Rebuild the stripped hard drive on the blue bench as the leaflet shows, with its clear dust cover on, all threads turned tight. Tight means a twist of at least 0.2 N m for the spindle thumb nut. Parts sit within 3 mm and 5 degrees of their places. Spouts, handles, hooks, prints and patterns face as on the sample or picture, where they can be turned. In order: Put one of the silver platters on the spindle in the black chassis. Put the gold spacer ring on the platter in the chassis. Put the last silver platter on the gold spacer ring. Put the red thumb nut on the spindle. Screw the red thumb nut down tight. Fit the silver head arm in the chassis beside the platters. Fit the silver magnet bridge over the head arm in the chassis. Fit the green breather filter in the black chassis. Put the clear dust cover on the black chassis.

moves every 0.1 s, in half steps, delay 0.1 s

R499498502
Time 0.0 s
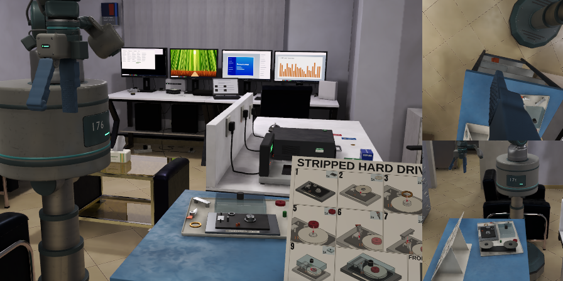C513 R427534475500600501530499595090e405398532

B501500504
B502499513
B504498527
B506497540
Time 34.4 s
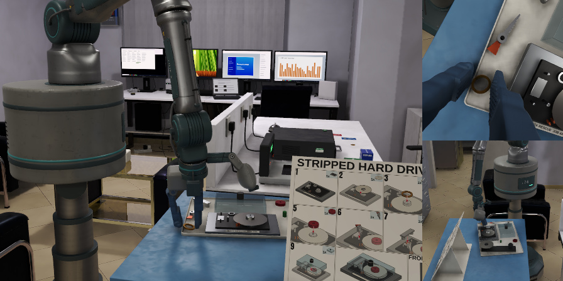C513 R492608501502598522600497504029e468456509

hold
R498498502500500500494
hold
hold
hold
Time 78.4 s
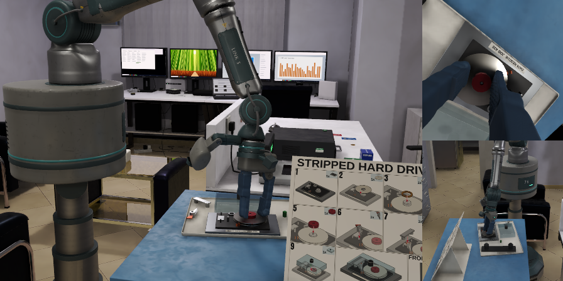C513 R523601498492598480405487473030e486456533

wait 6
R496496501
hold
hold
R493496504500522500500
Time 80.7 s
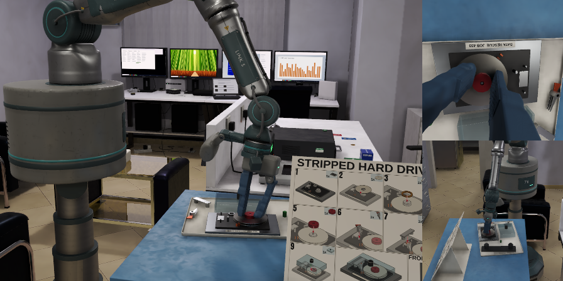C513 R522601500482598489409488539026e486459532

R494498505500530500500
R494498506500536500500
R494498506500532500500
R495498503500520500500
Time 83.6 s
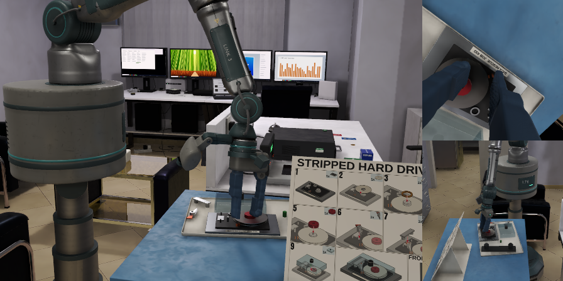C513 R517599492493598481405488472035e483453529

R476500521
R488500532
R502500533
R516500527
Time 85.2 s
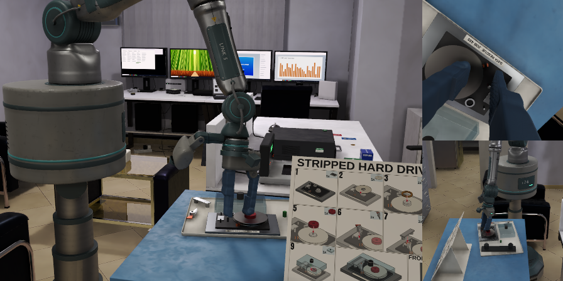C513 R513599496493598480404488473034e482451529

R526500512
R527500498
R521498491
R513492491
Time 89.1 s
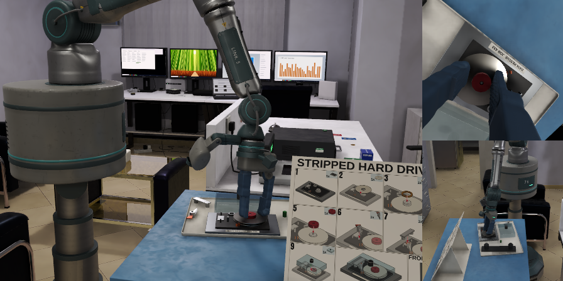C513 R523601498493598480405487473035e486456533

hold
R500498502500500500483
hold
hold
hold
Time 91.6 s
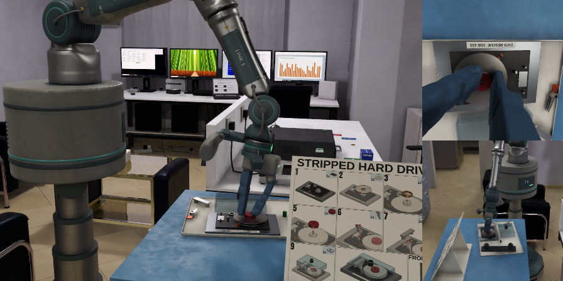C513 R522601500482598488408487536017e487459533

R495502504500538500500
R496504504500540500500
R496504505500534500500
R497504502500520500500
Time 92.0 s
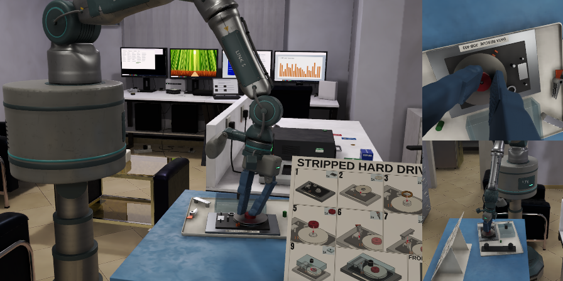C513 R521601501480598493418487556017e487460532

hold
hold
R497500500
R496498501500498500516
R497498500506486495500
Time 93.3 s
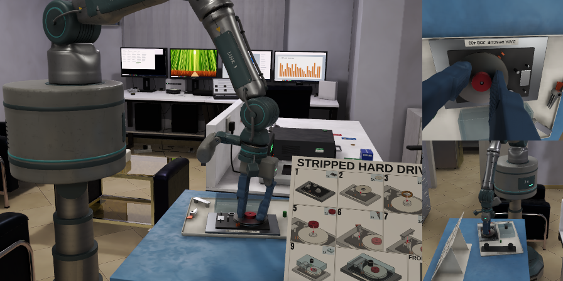C513 R522602501487599501408488537032e484459528

R496498502500500500486
hold
hold
hold
R496502502500500500497
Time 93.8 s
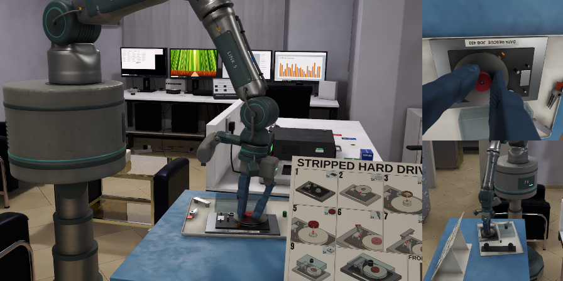C513 R522602501488599501408488537019e484459528

R496504502500500500491
R496504502501500502505
R498498501501500502510
hold
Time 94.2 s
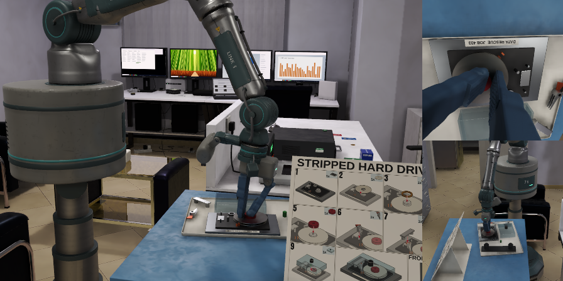C513 R522602501488599502408488537008e484459527

hold
hold
hold
hold
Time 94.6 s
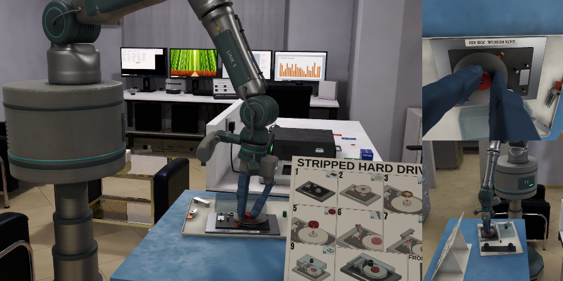C513 R522601501488599502408488537016e484459527

R496500502
R498496501502500499516
R501496506508502498500
R499496512515504495500
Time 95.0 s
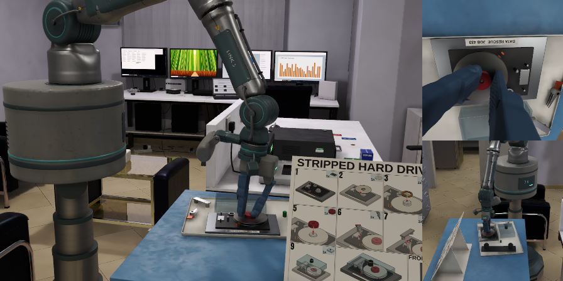C513 R522601501488599503408488537020e484459527

R501498515520504495500
R502496513522504494500
R503496510517504494500
R502498508513504495497
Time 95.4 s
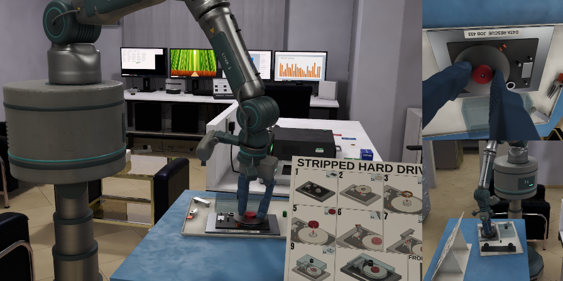C513 R522601503492598517408486538032e482460524

R501500506
hold
R498502501
R498502501500500500488
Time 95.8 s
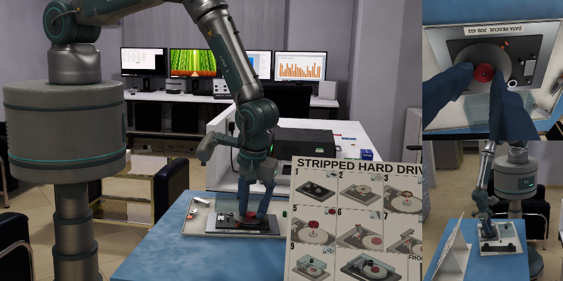C513 R523601504494597522409486538029e481462522

hold
hold
hold
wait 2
R497502502499510498500
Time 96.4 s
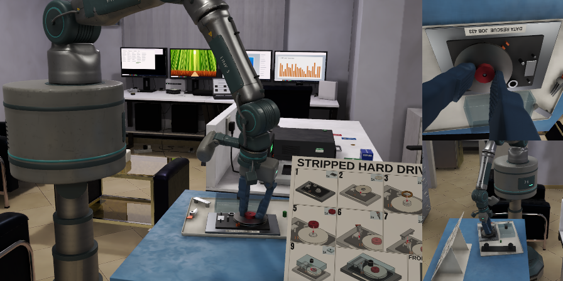C513 R523601504493597522409485538027e481462522

R497502504499518498500
R498502504500520500500
R498502504500518500500
R497502502500516500500
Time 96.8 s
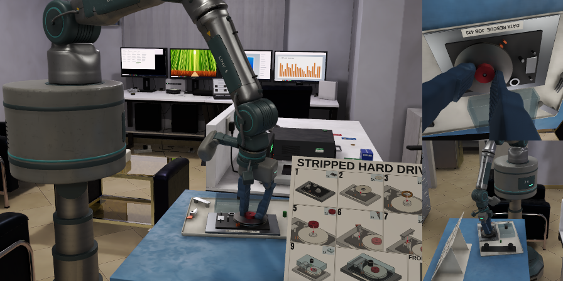C513 R524602504496597522413486547027e481462522

R497502502500512500500
R497502502500508500500
hold
hold
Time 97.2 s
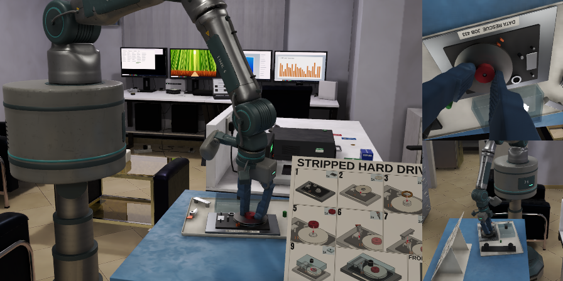C513 R524602505498597522417486554027e481461522

R498502504500520500500
R501502504500538500500
R501502504500542500500
R502502504501540499500
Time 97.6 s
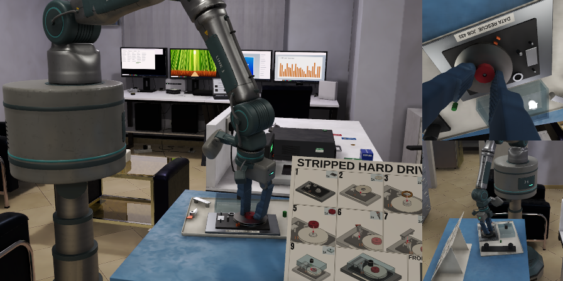C513 R524602505501598522425486565027e480460521

R502502504501536498500
R501502503500530500500
R499502502500518500500
hold
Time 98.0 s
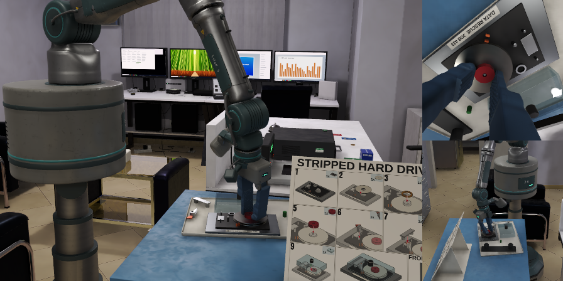C513 R525602505506597522444486581027e480459521

R496502503
hold
R496502503500504500500
R499502502500520500500
R503502504500538500500
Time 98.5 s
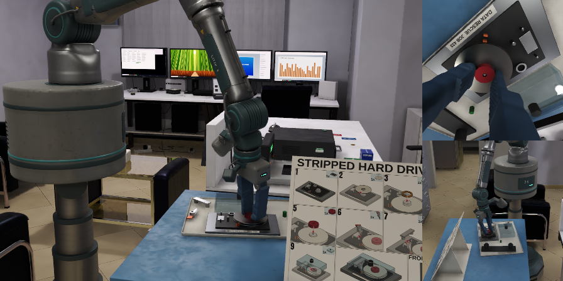C513 R526602505507597521446486583027e479459521

R504502502500544500500
R504502501501540498500
R502502500500536498500
R502502502500530500500
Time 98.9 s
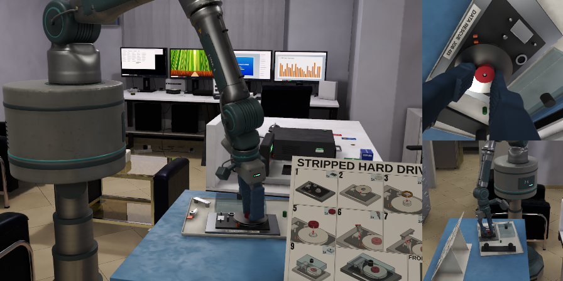C513 R527602505513597519471486595027e479457521

R500502502500518500500
hold
hold
R500502502500520500500
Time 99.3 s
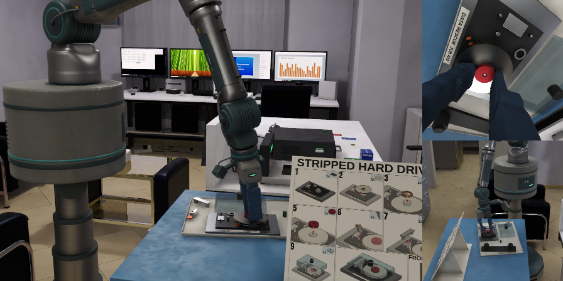C513 R527602505515597517484486598027e479457522

R502502500500538500500
R504502500500544498500
R502500500500542498500
R502500500500536500500
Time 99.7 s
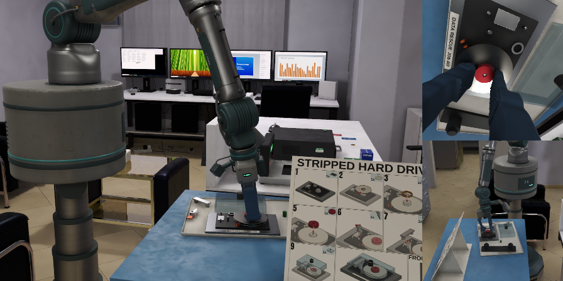C513 R528602504518597513505486599027e479456522

R502502500500530500500
R500500500500518500500
hold
hold
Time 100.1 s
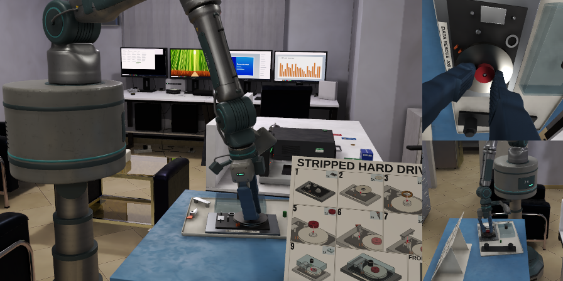C513 R529602504520597510525485596027e479455523

R500496504499502498510
R498494507499496498508
R493494509500464500500
R486496509498428501500
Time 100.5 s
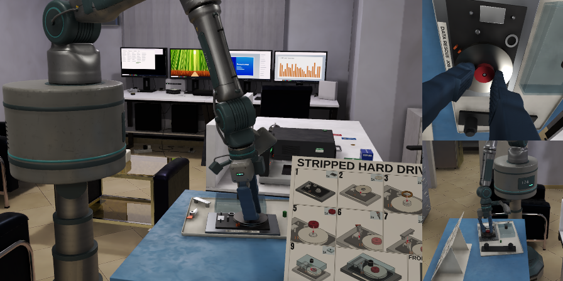C513 R529601504521597510524485596032e479454523

R483498507500410500500
R482496504500406500500
R482496501500406500500
R484498500499408502500
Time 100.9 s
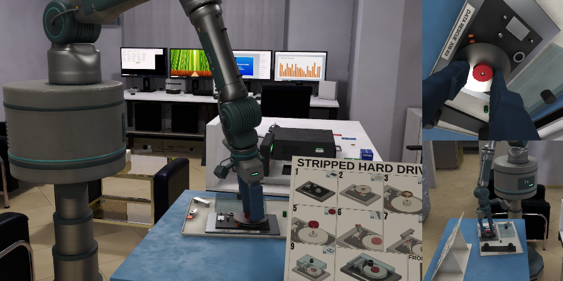C513 R526601506512597519464486592035e479457521

R484498497499408502500
R483498496499408502500
R484496493500408500500
R487496489500408500500
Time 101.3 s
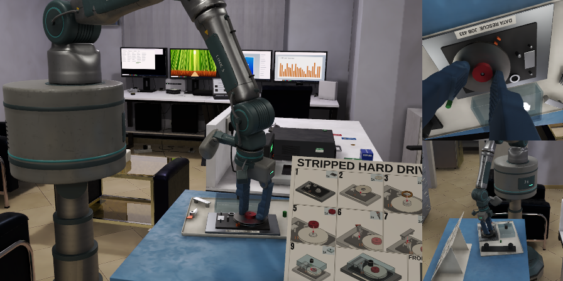C513 R523601505496597522413486548035e481461522

R492498488498408501500
R495498489498414501495
R499498494498448500500
R500500500498482500500
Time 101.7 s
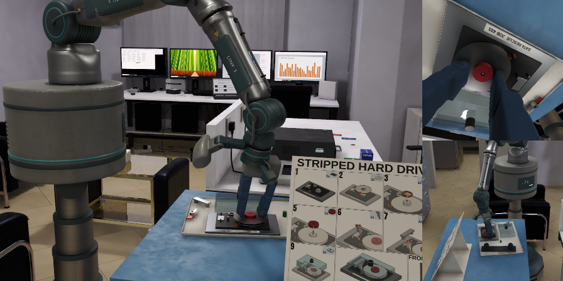C513 R521601502483597515403486482035e483463524

R500502502
R498502502500502500488
R498502502500502500500
hold
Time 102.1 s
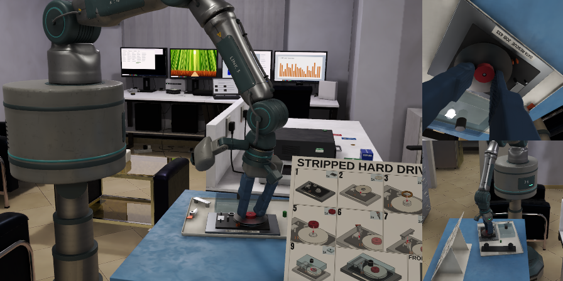C513 R522602502482597513404486474027e484464525

hold
hold
hold
R497502506500528498500
R499502508500556498500
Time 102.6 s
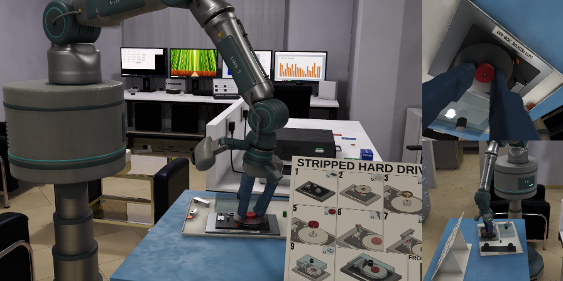C513 R522602502482597514404485476027e484464525

R501502510500564500500
R500502508500558500500
R499502506502536500500
R497502503502516500500
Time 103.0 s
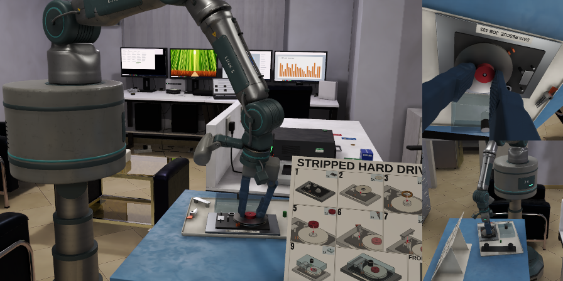C513 R523602503489598519402486516027e482463523

hold
hold
R499502504500530500500
R502502508500558500500
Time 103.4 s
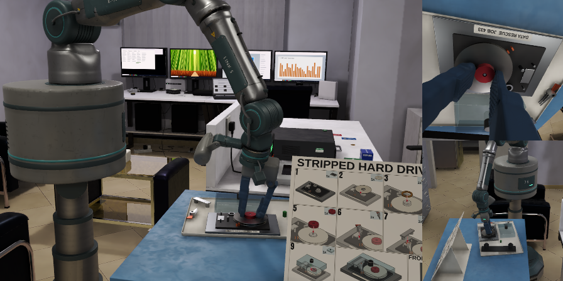C513 R523602504490597520403486520027e482463523

R503502507500564500500
R503502505502556499500
R501502504502536499500
hold
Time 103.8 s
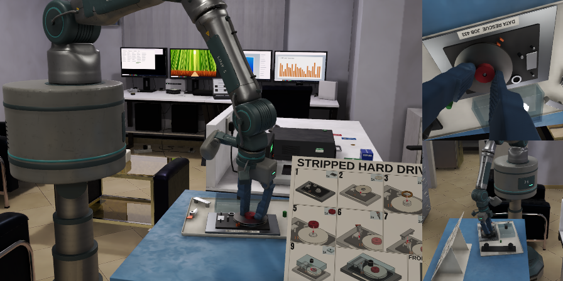C513 R524602505498597523419485556027e481461522

R497502503500506500500
hold
hold
R501502504500532500500
R504502504500560500500
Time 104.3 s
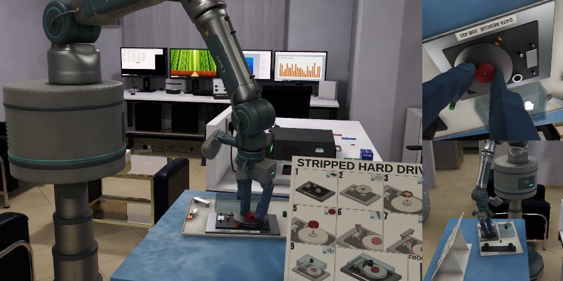C513 R524602505499597523420485558027e480461521

R504502504500566497500
R505502504501556498500
R501502503500536500500
R499502502
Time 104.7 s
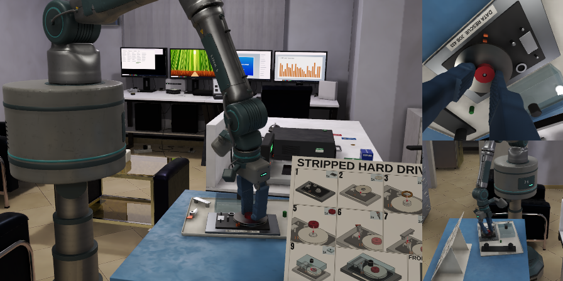C513 R526602505508597521449486585027e479458521

hold
hold
R501502503503518499500
R501502503503530499500
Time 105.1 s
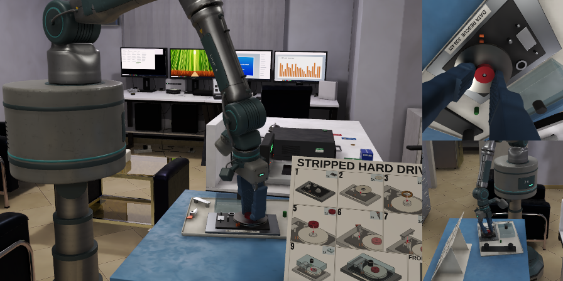C513 R526602505509598520454486588027e479458521

R501502503500522500500
R499502502500510500500
hold
hold
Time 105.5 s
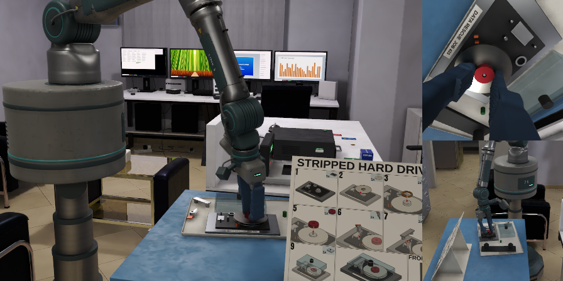C513 R526601505511598519465486593027e479457521

R499500504500502500510
R499496504500502500506
R499492504
R497488505
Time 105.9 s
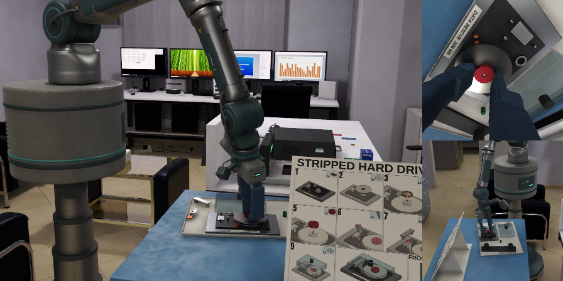C513 R526601505511598519466486593027e479457521

R495482503
R498478501
R498472501
R491468504502494500491
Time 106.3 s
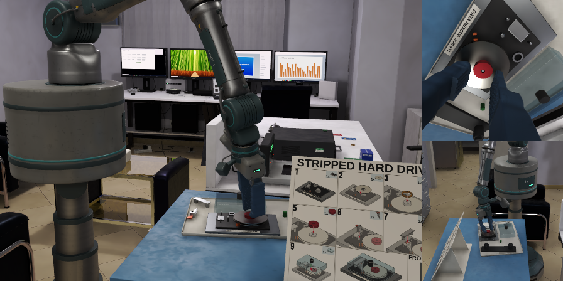C513 R526599505512598519466486593033e479454522

R475474508504480501500
R457484514503464503500
R441492522507446504500
R428496526511436504500
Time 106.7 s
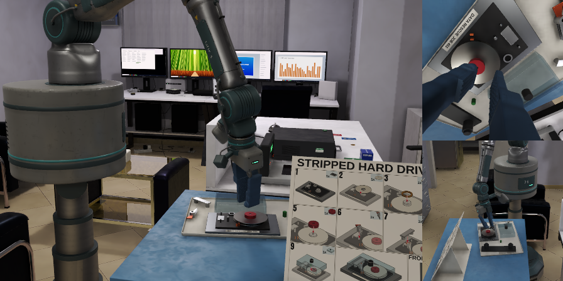C513 R522594507508597522453484587024e477450522

R424498527514432503500
R424496525515432502500
R426500525517432501500
R428506524521434499500
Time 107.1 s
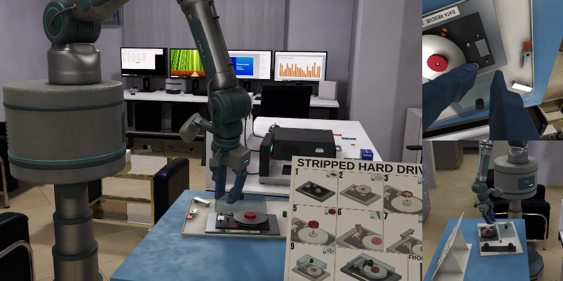C513 R505593513491594533415476547024e475450520

R429518524524436498500
R435528521524442496500
R450530517519456497500
R467522514514472497500
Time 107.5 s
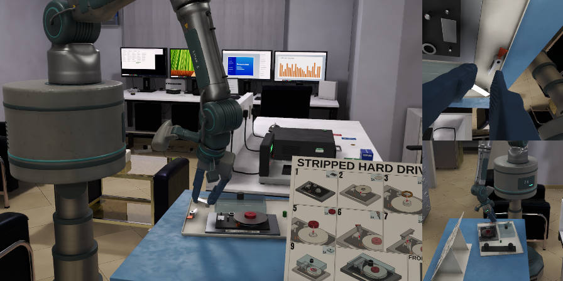C513 R492597517478589541404474505024e475455517

R484510508506486498500
hold
hold
hold
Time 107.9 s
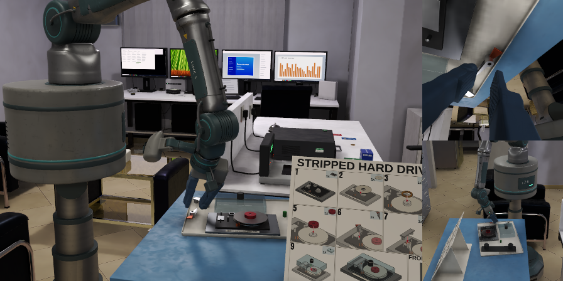C513 R488601519474587543404476490024e475458516

hold
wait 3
R496506501500498500494
R494514502
R494516502
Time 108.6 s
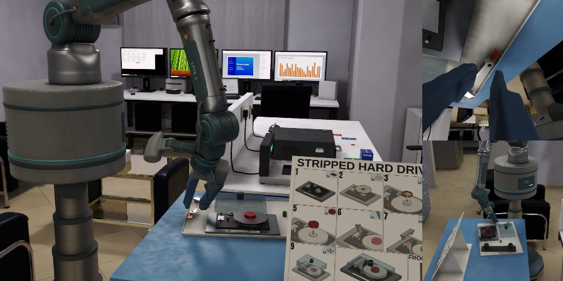C513 R487602519473586542404475489024e475459516

R496514501
R498512501
R498508501
R499506502
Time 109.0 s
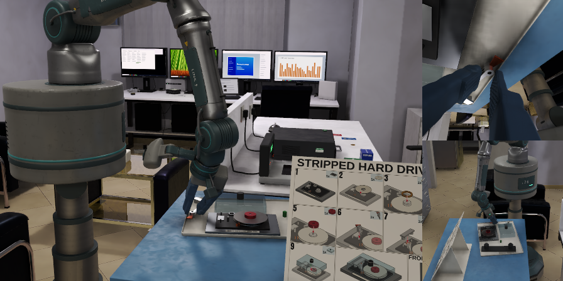C513 R487605519473586542404475489018e476462515

R501504502
hold
hold
R501500502502500499500
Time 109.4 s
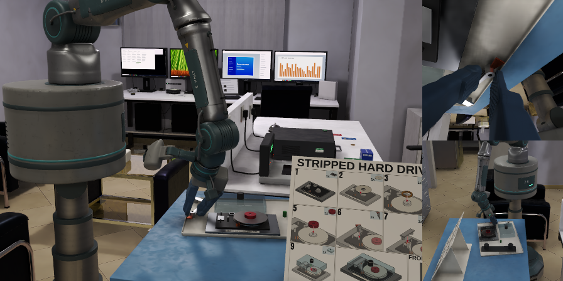C513 R487606519473586542404475489018e476463515

hold
hold
hold
R498500501499500498491
hold
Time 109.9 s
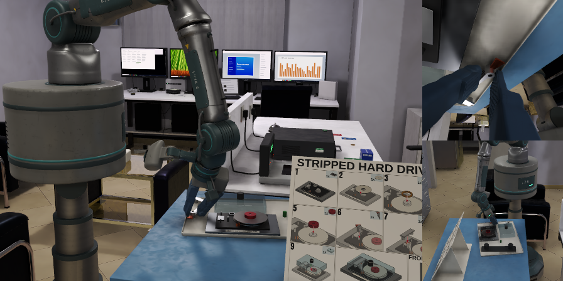C513 R488606519473586543404475489018e476464515

hold
R498498501500500500496
hold
R498498501500500500496
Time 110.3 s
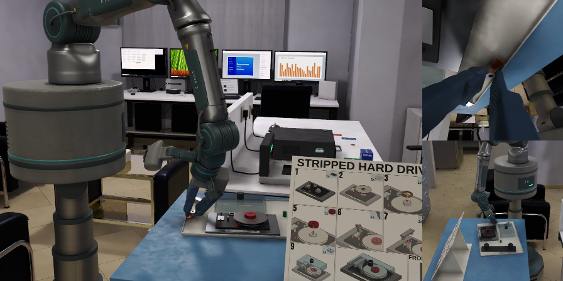C513 R488606519473586543404475489012e476464515

hold
hold
R498476501499502498500
R502454499499508498500
R511442495500526500500
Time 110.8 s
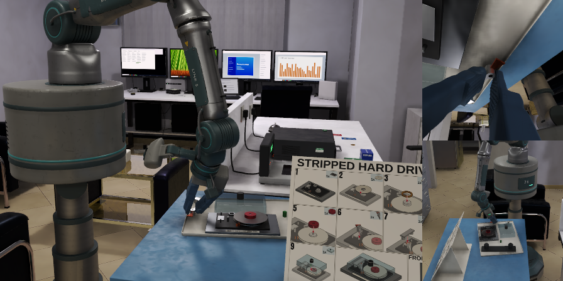C513 R488603518474586543403476490012e476462515

R519446493501546502500
R527466486500562500500
R532488484502570499500
R536498482502576499500
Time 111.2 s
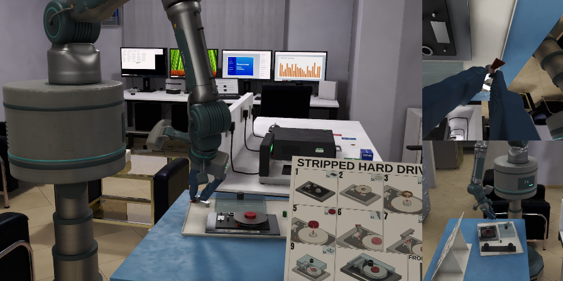C513 R493595516490587549407475526012e471453513

R536498480500576500500
R535496480498576499500
R535496479499576497500
R532496477501574498500
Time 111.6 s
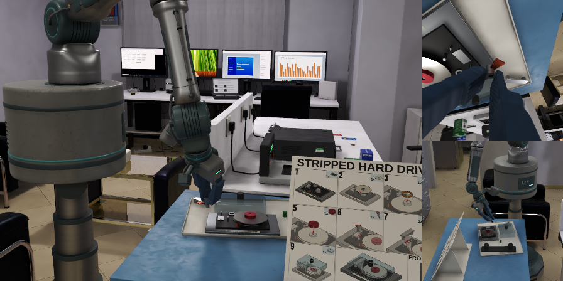C513 R501595512518587546436475572012e465452508

R533498474501574498500
R534498475500576498500
R532496474498576500500
R530496473498576500500
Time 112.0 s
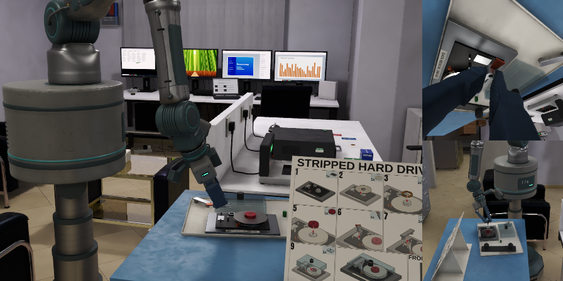C513 R509595506541586530485474595012e463449508

R530498473499574498500
R524502476499564498500
R518504479499550498500
R508506488499528498500
